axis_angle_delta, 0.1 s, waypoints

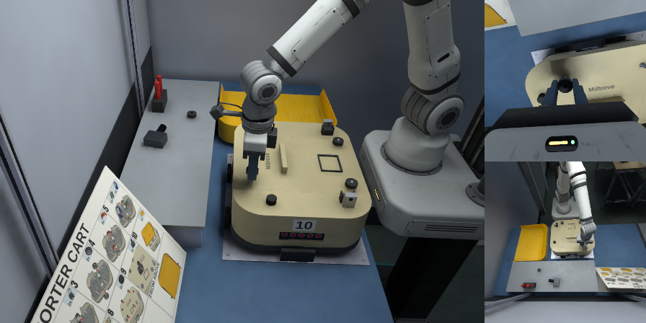R 504 161 182, 0 0 -100, -7 -100 0, 28. Base. Camera 554 857 769, -3 -78 -63, -100 -1 6

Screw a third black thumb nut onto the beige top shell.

position: 0.0 0.0 -0.9; rotation: -0.79 -0.61 0.05 0.5; gripper: 0.0
base: 0.0 0.0 0.0
